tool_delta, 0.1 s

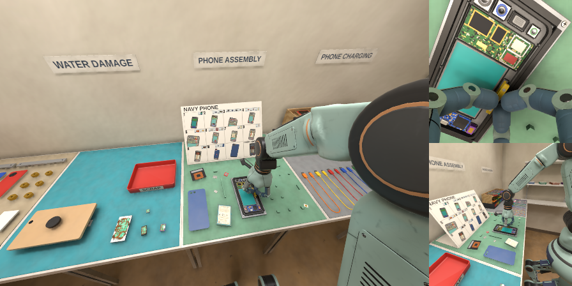R 174 554 339, 0 100 -1, 99 0 16, 3, tips 0 -11 133, 7 5 132, -7 5 132. Base. Camera 576, 0 64 77, 100 0 0

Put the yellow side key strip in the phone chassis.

R500500504500501500497t500503497i498498499m502498498 B500500500
